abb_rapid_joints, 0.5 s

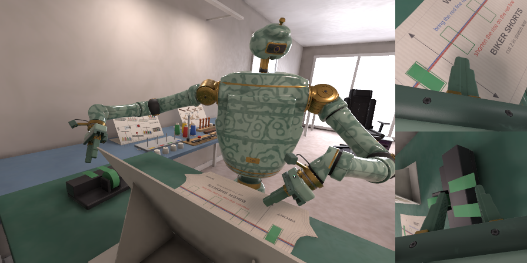R joints -16 70 29 78 -91 73 -25, 444 -596 107, 64 35 -69, -22 -78 -59, 43. L joints 46 36 -50 108 -122 79 -61, 441 50 67, 1 -71 -71, -100 -2 0, 0. Torso joints 328. Base. Camera 991 -26 404, -93 -26 -25, -28 96 5
T_ROB_R: MoveAbsJ [-15.8,69.7,28.5,78.0,-90.5,72.7,-25.0], vmax, fine, tool0;
T_ROB_R: g_MoveTo 43.2;
T_ROB_L: MoveAbsJ [46.3,36.3,-50.4,107.7,-122.3,79.3,-61.0], vmax, fine, tool0;
T_ROB_L: g_MoveTo 0.0;
Set_torso [328.2];
Set_base [0.0,0.0,0.0];

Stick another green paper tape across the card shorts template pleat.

T_ROB_R: MoveAbsJ [-13.1,70.1,24.2,75.2,-89.9,71.6,-26.7], vmax, fine, tool0;
T_ROB_L: MoveAbsJ [46.3,36.3,-50.4,107.6,-122.3,79.4,-61.0], vmax, fine, tool0;
T_ROB_L: g_MoveTo 0.4;
Set_base [0.1,-0.1,0.0];
